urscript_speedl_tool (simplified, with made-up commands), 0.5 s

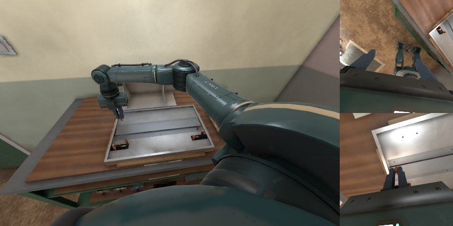R -246 384 406, 0 100 -1, 99 0 15, 10. L -384 114 -4, 0 100 0, 78 0 63, 110. Base. Head -39 42. Camera 486, 0 67 74, 100 0 0

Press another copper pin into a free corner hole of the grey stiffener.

right: speedl(in_tool([0.002, -0.008, 0.049, 0.00, 0.00, 0.00]), a=5)
right: rq_move(255)
left: speedl(in_tool([0.000, 0.000, 0.000, 0.00, 0.00, 0.00]), a=5)
left: rq_move(0)
set_base([0.000, 0.000, 0.000])
set_head([0.00, 0.00])
